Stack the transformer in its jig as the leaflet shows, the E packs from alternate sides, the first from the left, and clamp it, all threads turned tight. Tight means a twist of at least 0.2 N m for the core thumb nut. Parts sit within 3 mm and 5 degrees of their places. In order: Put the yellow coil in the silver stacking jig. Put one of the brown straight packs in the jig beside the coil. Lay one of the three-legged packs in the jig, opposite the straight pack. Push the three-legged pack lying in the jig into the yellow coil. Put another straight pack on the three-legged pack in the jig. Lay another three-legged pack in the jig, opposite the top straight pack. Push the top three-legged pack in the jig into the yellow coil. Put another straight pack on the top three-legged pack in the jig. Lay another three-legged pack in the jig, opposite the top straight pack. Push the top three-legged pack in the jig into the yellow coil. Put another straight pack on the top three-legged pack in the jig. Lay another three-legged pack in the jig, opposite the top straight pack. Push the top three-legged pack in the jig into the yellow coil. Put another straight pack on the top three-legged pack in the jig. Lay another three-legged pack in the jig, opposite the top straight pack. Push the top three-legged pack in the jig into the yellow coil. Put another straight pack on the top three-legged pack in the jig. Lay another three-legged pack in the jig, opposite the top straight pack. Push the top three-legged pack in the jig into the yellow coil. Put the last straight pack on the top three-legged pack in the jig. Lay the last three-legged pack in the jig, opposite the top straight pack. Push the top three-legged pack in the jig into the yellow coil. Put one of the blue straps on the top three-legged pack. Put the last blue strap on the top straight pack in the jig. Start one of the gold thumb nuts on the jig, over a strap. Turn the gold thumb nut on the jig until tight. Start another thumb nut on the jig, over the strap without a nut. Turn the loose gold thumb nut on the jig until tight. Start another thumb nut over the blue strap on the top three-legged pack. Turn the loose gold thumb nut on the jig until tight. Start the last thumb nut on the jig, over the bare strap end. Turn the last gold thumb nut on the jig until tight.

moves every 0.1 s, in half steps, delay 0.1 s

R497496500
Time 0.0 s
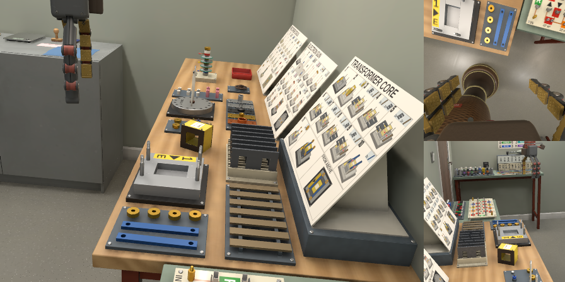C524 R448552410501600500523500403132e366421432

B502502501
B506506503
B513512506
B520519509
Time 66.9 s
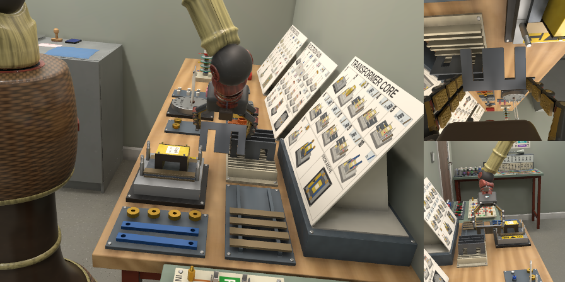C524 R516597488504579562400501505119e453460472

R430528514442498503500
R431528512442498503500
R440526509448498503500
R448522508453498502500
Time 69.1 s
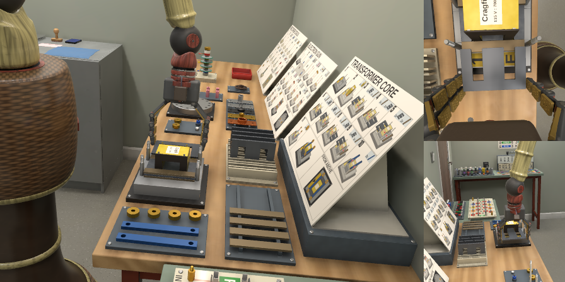C524 R488613490499598483400500504119e448448505

R498496469
R497496466
R497496466
R497496466500500500510
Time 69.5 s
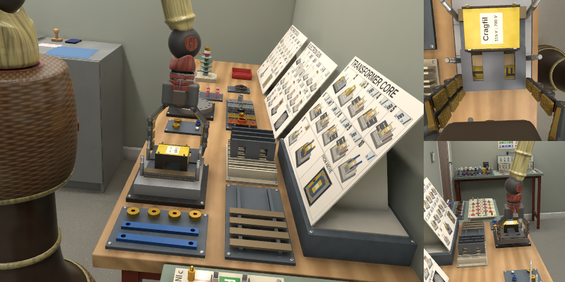C524 R488613484500599483400500504119e448448500

R497496479
hold
hold
hold
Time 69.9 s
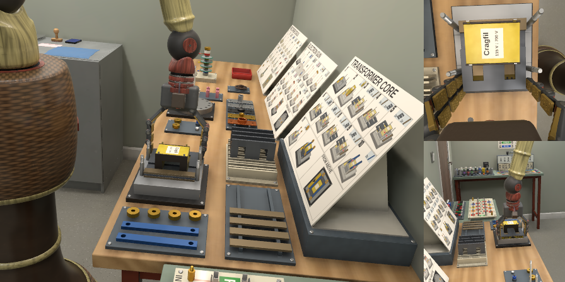C524 R488613480499599483400500504119e448448497

R497496500
hold
hold
hold
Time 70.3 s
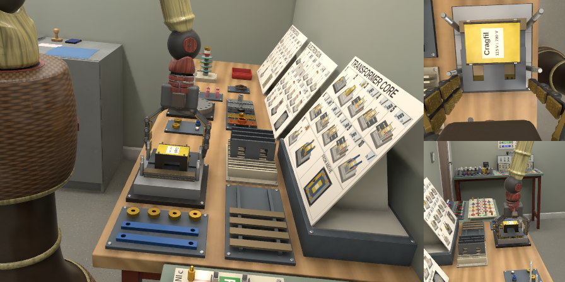C524 R488613480500599483400500504129e448448497

hold
R496484507510494501471
R495474515518488500500
R496470520524486500500
R495474525523486501500
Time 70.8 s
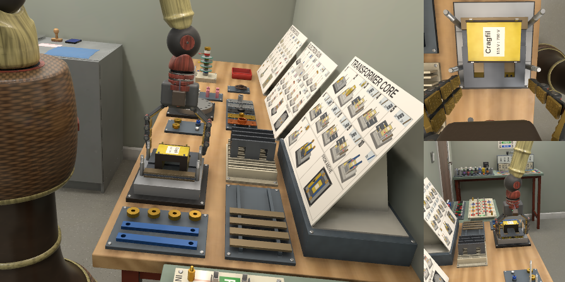C524 R488611481500599489400500499129e446446495

R498486536516490500500
R500498540508496499500
R497514529
R496518507
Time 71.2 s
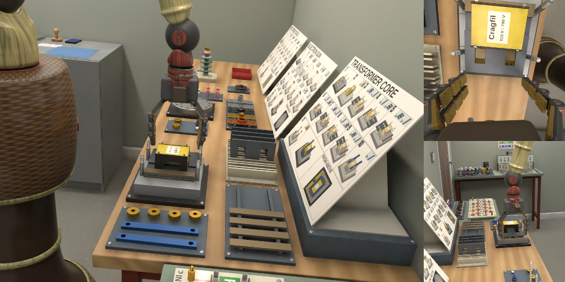C524 R487609487501600499400501492105e445444495

R497514476
R498502456
R497496455
R498496469
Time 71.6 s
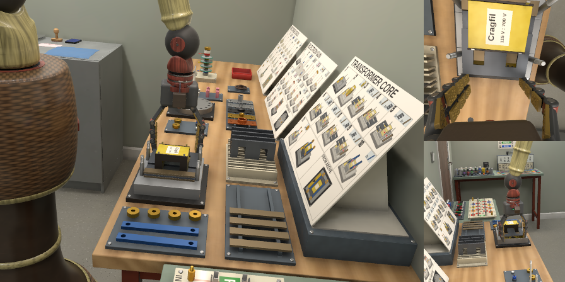C524 R487612484500600500400500492100e447446492

R499496483
R498496493
hold
R497498497
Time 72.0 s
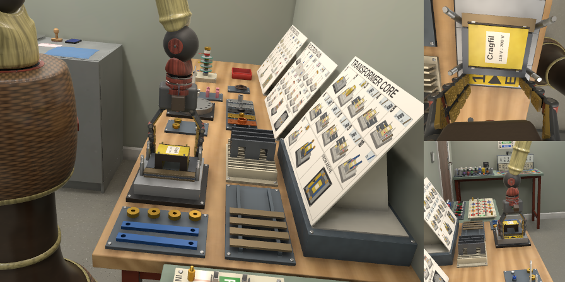C524 R487612479501600500400501492100e446446489

hold
hold
hold
R497490503
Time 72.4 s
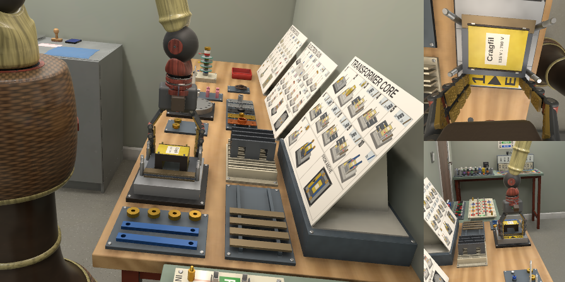C524 R487612479501600500400501492100e446446489

R496460507
R499426510500498500460
R510410495500484500460
R522416471500468500460
